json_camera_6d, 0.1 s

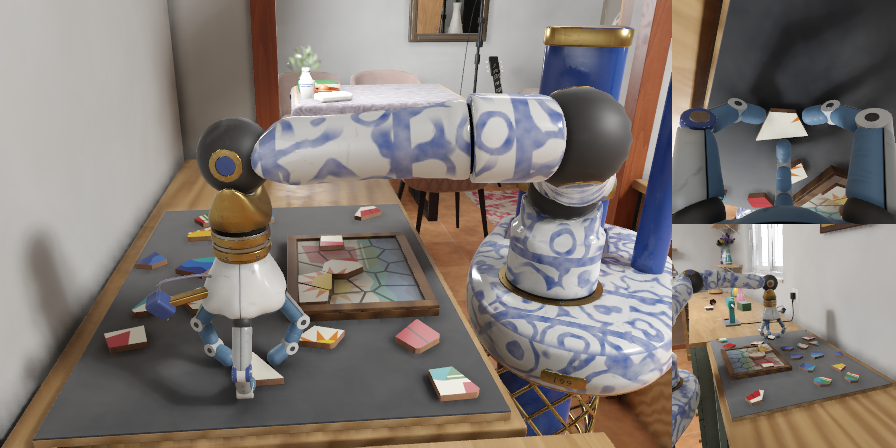R -97 167 631, 0 93 38, -5 -37 93, 44, tips 0 -30 133, 26 15 132, -26 15 133. Base. Camera 407, 0 -93 -37
{"arm": {"position": [-0.097, 0.167, 0.631], "rotation": [-0.999, 0.018, -0.047, -0.050, -0.375, 0.926], "gripper": 0.044, "thumb": [0.000, -0.030, 0.133], "index": [0.026, 0.015, 0.132], "middle": [-0.026, 0.015, 0.133]}, "base": [0.000, 0.000, 0.000]}

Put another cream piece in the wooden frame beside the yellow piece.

{"arm": {"position": [-0.097, 0.167, 0.631], "rotation": [-0.999, 0.019, -0.047, -0.050, -0.375, 0.926], "gripper": 0.034, "thumb": [0.000, -0.024, 0.133], "index": [0.022, 0.012, 0.132], "middle": [-0.022, 0.013, 0.133]}, "base": [0.000, 0.000, 0.000]}
